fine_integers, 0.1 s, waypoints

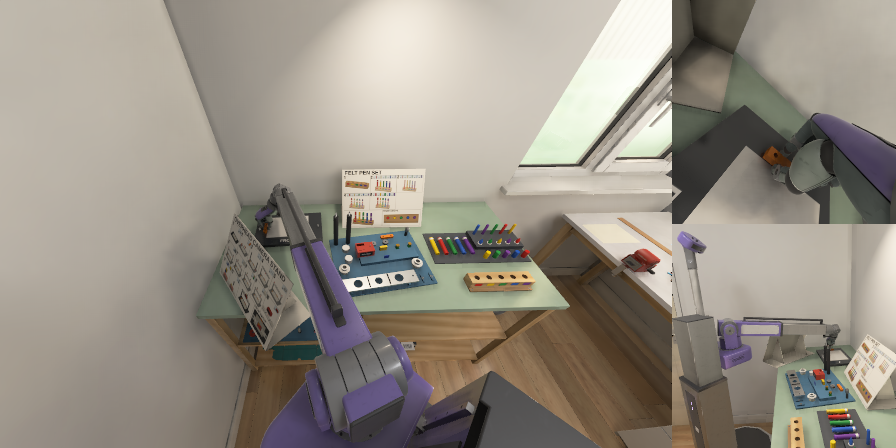R 823 -274 857, -1 0 -100, 66 76 0, 0, tips 15 39 122, 15 65 123, 7 32 71, -8 28 64, -17 31 57. Base. Head -49 44. Camera 11 108 1667, 48 -54 -69, -75 -66 0
82295,-27351,85717,-10971,-29373,14,0,1542,3930,12232,1536,6469,12256,696,3241,7109,-785,2849,6422,-1725,3090,5672,0,0,0,-8472,7594

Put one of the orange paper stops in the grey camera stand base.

82287,-27359,85544,-11112,-29335,14,1,1748,5671,11514,1749,4970,11882,697,3226,7069,-809,2845,6360,-1627,3077,5796,46,35,0,-8469,7594
